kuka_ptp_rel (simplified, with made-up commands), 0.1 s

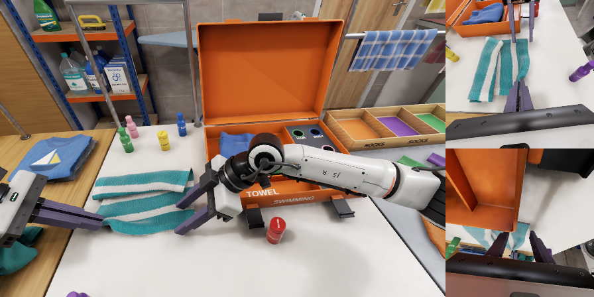R joints 64 31 -77 105 -95 55 154, 411 67 823, -1 68 -74, -100 -3 -1, 55. L joints 49 81 -62 108 118 -59 113, 409 261 833, 12 -65 -75, -99 -17 -1, 5. Torso joints 292. Base. Head -5 42. Camera 153 -7 1267, 74 -7 -67, -9 -100 0

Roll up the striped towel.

R: PTP_REL {A1 -0.12, A2 -0.04, A3 -0.06, A4 -0.12, A5 -0.06, A6 -0.09, A7 -0.11}
L: GRIP(0.0)
